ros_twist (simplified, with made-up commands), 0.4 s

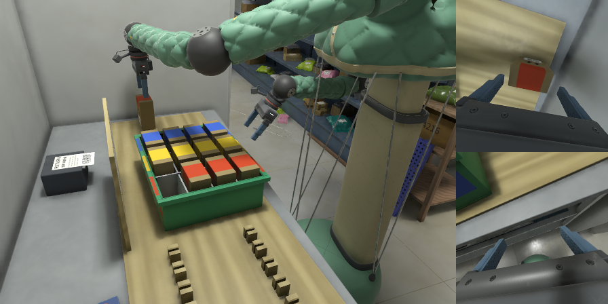R 382 -100 37, 57 0 -82, 0 -100 0, 110. L 790 -265 163, 0 1 -100, 22 -98 -1, 109. Base. Camera 680 1011 597, -16 -85 -50, -98 17 2

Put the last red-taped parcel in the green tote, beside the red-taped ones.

right_twist: {linear: {x: 0.000, y: 0.001, z: 0.000}, angular: {x: 0.00, y: 0.00, z: 0.00}}
right_gripper: {position: 0.110}
left_twist: {linear: {x: 0.000, y: 0.003, z: 0.000}, angular: {x: 0.00, y: 0.00, z: 0.00}}
left_gripper: {position: 0.109}
cmd_vel: {linear: {x: 0.000, y: 0.000}, angular: {z: 0.000}}
